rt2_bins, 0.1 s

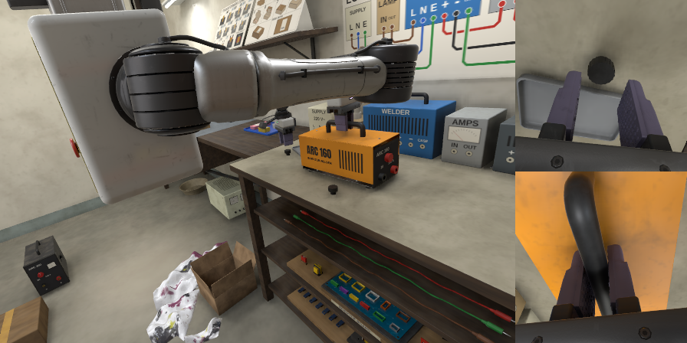R 604 -38 164, 0 0 -100, -100 -5 0, 15. L 615 284 63, 0 0 -100, 29 96 0, 36. Base. Camera -73 -613 395, 47 80 -37, 82 -55 -16

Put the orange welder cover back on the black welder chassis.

0 128 128 126 128 128 128 255 128 128 128 128 128 128 157 128 128 128
